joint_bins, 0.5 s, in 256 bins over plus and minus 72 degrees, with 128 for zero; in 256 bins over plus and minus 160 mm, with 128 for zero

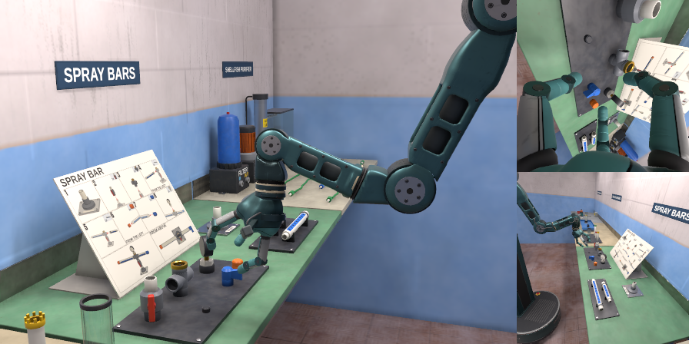R joints -29 17 96 10 -110 33, 502 222 127, 61 12 -78, 79 -11 60, 71, tips 0 -44 152, 38 22 152, -38 22 152. Torso joints 844. Base. Camera -242 958 504, 66 -73 -20, -74 -67 -1

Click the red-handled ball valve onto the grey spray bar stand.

110 138 115 115 130 109 123 128 128 128 128 128 128 128 128 128 128 128 128 128
